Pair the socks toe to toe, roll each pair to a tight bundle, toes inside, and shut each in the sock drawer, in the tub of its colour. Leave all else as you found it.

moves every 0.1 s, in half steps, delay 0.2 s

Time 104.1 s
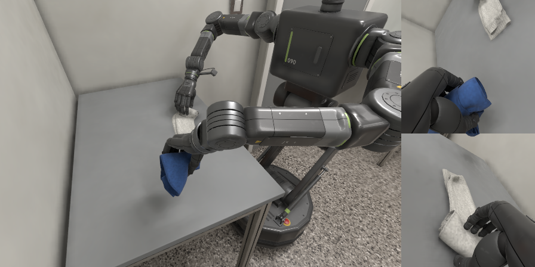C538 R486624453493597478470477407044t515518624i521577626m504578625r487577621l473578609e522551552 L489600340473595485549500413016t515468624i521437625m504437625r488442622l473440610e587554330

R501500494492500503500t505544480i499475492m501485496r500496500l500496500
R500498496492500503500t504533483i499478493m501486497r500494500l500494500
R502498496492500503500t504524488m500488497r500493500l500493500
R502498496489500504500t504524487i500478493m500488497r500494500l500494500
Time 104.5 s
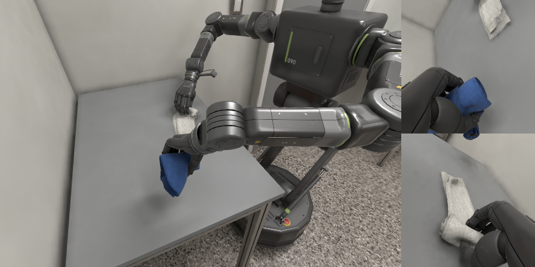C538 R485624451492596474470473409010t516543618i521567624m504569624r487571621l473573609e522552552 L489600340473595485549500413016t515468624i521437625m504437625r488442622l473440610e587554330

R502500495488500503500t504526486i500477492m500488496r500494500l500495500
R502500495488498503500t504527485i499475491m501487496l500496500
R502498495488500503500t504526486i498476491r501496500l500497500e507514503 Le499500502
R500498496487500505500t504528484i499474491m501487496r501496500l500497500
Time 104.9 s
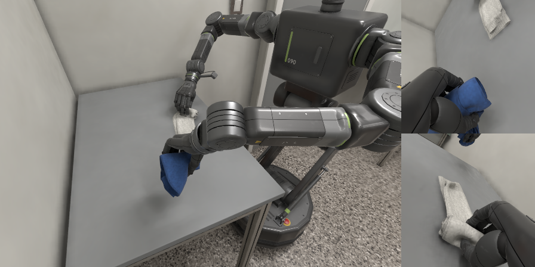C538 R485624450490594467471465411008t516543619i522566625m504566624r487564622l472565609e522552552 L489600340473595485549500413016t515468624i521437625m504437625r488442622l473440610e587554330

R501502498488500503500t504529483i500473490m500487495e520532509 Le500500500
R501500498487498505500m500486495r500496499l500498500e526538511
R500498500487500505500
R503508499482500505500t505530483i504472490l500498500e547576512
